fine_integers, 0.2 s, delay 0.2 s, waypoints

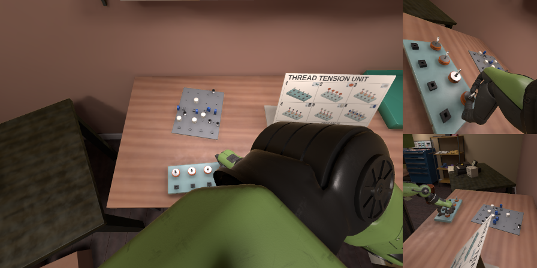R 220 -266 38, 0 0 -100, 100 -8 0, 12, tips 18 28 106, 17 65 108, 6 44 65, -10 42 57. Base. Head -40 62. Camera 99 -41 785, 36 -30 -88, -64 -77 0
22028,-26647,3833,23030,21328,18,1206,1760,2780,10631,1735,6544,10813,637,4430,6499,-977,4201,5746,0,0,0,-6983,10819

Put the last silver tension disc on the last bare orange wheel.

22024,-26664,3623,23025,21328,19,901,1760,2878,10632,1840,6234,10690,638,4431,6490,-973,4125,5822,3,0,-3,-6831,10823
